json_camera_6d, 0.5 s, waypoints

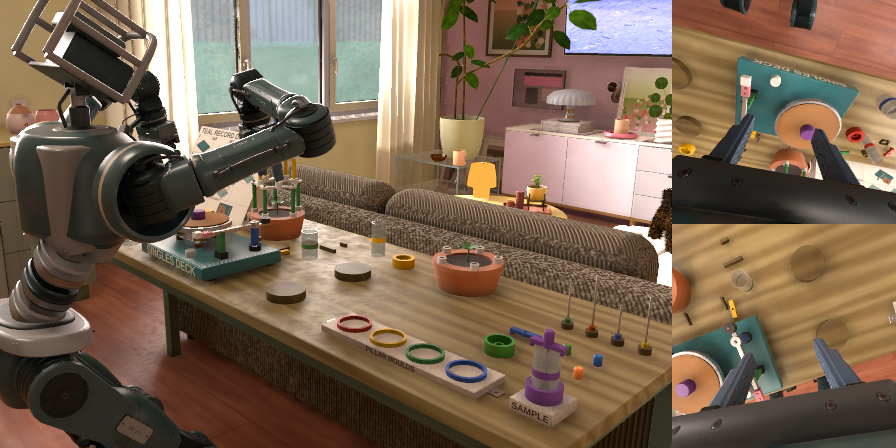R -153 -118 1585, 20 90 39, 56 22 -80, 70. L -398 -125 1630, 18 89 42, -68 -19 71, 70. Base. Camera 562, 0 -96 -26
{"right": {"position": [-0.153, -0.118, 1.585], "rotation": [0.804, -0.375, 0.461, 0.560, 0.219, -0.799], "gripper": 0.070}, "left": {"position": [-0.398, -0.125, 1.630], "rotation": [-0.711, 0.415, -0.568, -0.679, -0.193, 0.709], "gripper": 0.070}, "base": [0.000, 0.000, 0.000]}

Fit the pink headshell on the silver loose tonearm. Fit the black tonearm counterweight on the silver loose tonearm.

{"right": {"position": [-0.149, -0.119, 1.578], "rotation": [0.805, -0.372, 0.463, 0.560, 0.215, -0.800], "gripper": 0.070}, "left": {"position": [-0.402, -0.130, 1.634], "rotation": [-0.709, 0.417, -0.568, -0.681, -0.196, 0.706], "gripper": 0.070}, "base": [0.000, 0.000, 0.000]}
